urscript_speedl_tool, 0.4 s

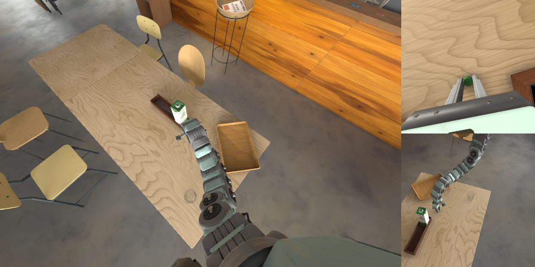R -63 933 334, 0 100 0, -68 0 74, 26. Base. Camera 947, 0 92 39, 100 0 0

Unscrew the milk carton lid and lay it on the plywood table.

speedl(in_tool([0.000, 0.000, 0.001, 0.01, 0.00, 0.00]), a=5)
rq_move(150)
set_base([0.000, 0.000, 0.000])
